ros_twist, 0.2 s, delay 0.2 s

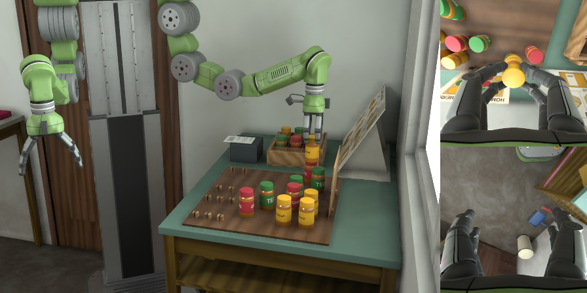R 461 -259 1022, 0 0 -100, 0 100 0, 126, tips 18 -74 147, 18 74 147, -18 74 147, -18 -74 147. L 423 549 991, 1 0 -100, -84 55 -1, 19, tips 19 17 145, 18 -17 145, -18 -18 145, -18 18 145. Base. Camera 1774 -181 1502, -90 28 -33, 30 95 -2

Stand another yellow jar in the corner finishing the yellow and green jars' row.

right_twist: {linear: {x: 0.000, y: 0.000, z: 0.000}, angular: {x: 0.00, y: 0.00, z: 0.00}}
right_gripper: {position: 0.126}
right_thumb: {thumb_x: 0.000, thumb_y: 0.000, thumb_z: 0.000}
right_index: {index_x: 0.000, index_y: 0.000, index_z: 0.000}
right_middle: {middle_x: 0.000, middle_y: 0.000, middle_z: 0.000}
right_ring: {ring_x: 0.000, ring_y: 0.000, ring_z: 0.000}
left_twist: {linear: {x: -0.205, y: 0.098, z: -0.001}, angular: {x: 0.00, y: 0.00, z: 0.00}}
left_gripper: {position: 0.004}
left_thumb: {thumb_x: 0.000, thumb_y: 0.000, thumb_z: 0.000}
left_index: {index_x: 0.000, index_y: 0.000, index_z: 0.000}
left_middle: {middle_x: 0.000, middle_y: 0.000, middle_z: 0.000}
left_ring: {ring_x: 0.000, ring_y: 0.000, ring_z: 0.000}
cmd_vel: {linear: {x: 0.000, y: 0.000}, angular: {z: 0.00}}
